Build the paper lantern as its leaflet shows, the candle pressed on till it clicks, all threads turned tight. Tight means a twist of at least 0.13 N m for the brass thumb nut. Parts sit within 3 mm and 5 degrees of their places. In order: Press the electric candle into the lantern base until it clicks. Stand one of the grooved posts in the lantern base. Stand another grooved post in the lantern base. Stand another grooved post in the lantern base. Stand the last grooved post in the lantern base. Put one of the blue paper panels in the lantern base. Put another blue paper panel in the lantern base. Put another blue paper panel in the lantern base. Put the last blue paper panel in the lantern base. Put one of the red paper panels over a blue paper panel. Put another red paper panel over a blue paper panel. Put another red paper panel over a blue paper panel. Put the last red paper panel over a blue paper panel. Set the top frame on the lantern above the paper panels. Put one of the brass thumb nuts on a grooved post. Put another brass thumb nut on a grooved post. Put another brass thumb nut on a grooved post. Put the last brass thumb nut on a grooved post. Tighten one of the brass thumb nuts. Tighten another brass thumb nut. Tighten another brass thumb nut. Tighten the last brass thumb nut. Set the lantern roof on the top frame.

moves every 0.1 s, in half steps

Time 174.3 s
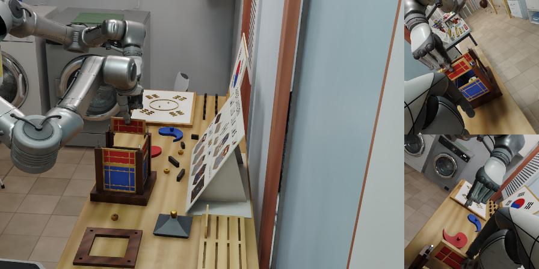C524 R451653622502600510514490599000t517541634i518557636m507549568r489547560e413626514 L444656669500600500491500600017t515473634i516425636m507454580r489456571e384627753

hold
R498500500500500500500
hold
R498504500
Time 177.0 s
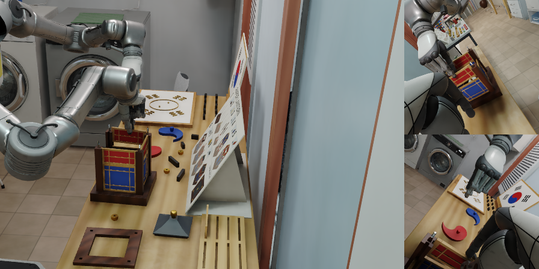C524 R453659619503599510519490598002t517538634i517563637m507549568r489547560e410629513 L444656669500600500491500600017t515473634i516425636m507454580r489456571e385627753

R555474431498540502500t499496500i499505498m500499505r500497506
R562484423498546502500i499504499m500499508r500497507
R564488423498548502500i500501500m500499507r500498507
R566488423498548502500m500501504r500499505
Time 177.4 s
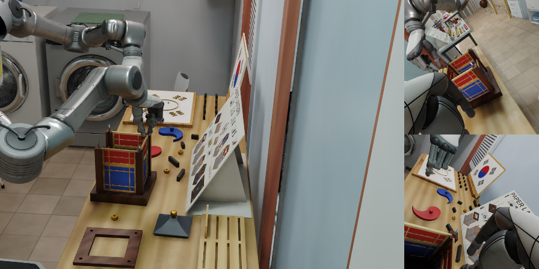C524 R467654604503600508550492586007t516534634i517568635m507547575r489544568e407627506 L444656669500600500491500600017t515473634i516425636m507454580r489456571e385627753

R566494423496548502500m500500502
R566504423496548502500t500501500i500499500m500500502r500500502
R564516423498548502500m500500503
R562526423498548500500
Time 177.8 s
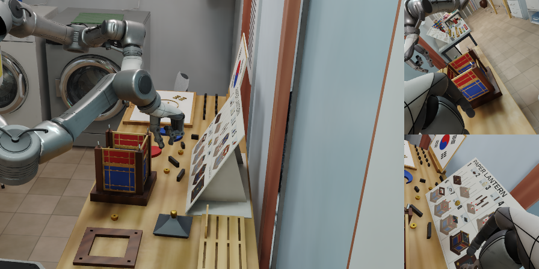C524 R482655587502600505577495563006t516535634i517567635m507547578r489543571e405627503 L444656669500600500491500600017t515473634i516425636m507454580r489456571e384627753

R561538427496544500500m500500502
R559548431496542502500
R557556431496542500500
R557558433496542500500
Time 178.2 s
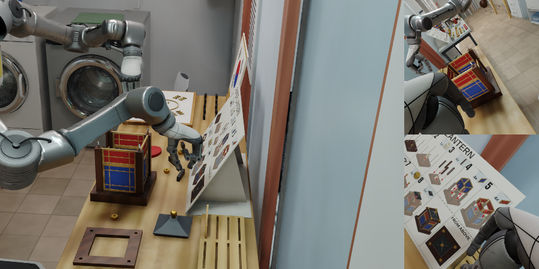C524 R496664571502600503594498535005t516535634i517566635m507547580r489543571e404631505 L444656669500600500491500600017t515473634i516425636m507454580r489456571e384627753

R555556433498542500500
R555556435496542500500
R551562439496538500500
R546564448496534500500
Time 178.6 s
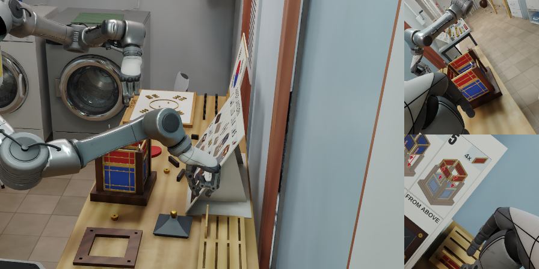C524 R509677557500600501600500505005t516535634i517566635m507547580r489543571e406635512 L444656669500600500491500600017t515473634i516425636m507454580r489456571e384627753

R526556467498522498500
R509544488
R500526498
hold
